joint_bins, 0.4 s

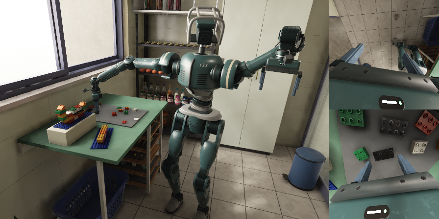R joints 68 87 -104 53 -67 61 4, 269 -726 55, -1 0 -100, -70 -71 1, 74. L joints 10 128 -1 93 128 -97 2, 332 479 451, 0 0 -100, 0 -100 0, 110. Torso joints 463. Base. Camera 1275 559 679, -78 -51 -37, -56 83 4

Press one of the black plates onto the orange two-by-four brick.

112 116 122 114 149 115 118 164 128 128 128 128 128 128 128 255 128 128 128 128
